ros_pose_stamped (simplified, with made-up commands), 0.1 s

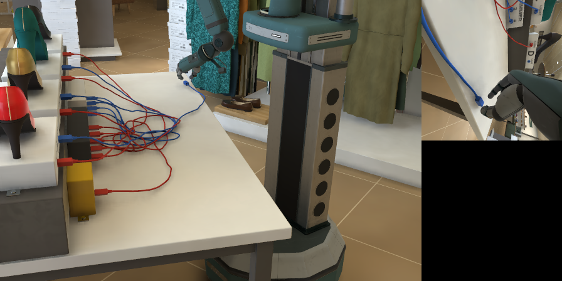R 206 -338 34, -26 -62 -74, 94 -35 -3, 12, tips 15 28 124, 15 65 126, 6 44 74. Base. Camera 1215 1303 628, -52 -75 -41, -83 56 2
pose: {position: {x: 0.2062, y: -0.3385, z: 0.0345}, orientation: {x: 0.763, y: 0.535, z: -0.306, w: 0.194}}
gripper: {position: 0.0117}
thumb: {thumb_x: 0.0152, thumb_y: 0.0280, thumb_z: 0.1244}
index: {index_x: 0.0155, index_y: 0.0655, index_z: 0.1255}
middle: {middle_x: 0.0062, middle_y: 0.0439, middle_z: 0.0739}
base: {forward: 0.0000, left: 0.0000, turn_left: 0.000}

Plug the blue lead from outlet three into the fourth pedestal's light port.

pose: {position: {x: 0.2041, y: -0.3367, z: 0.0200}, orientation: {x: 0.759, y: 0.545, z: -0.309, w: 0.177}}
gripper: {position: 0.0122}
thumb: {thumb_x: 0.0153, thumb_y: 0.0276, thumb_z: 0.1249}
index: {index_x: 0.0150, index_y: 0.0652, index_z: 0.1253}
middle: {middle_x: 0.0063, middle_y: 0.0442, middle_z: 0.0732}
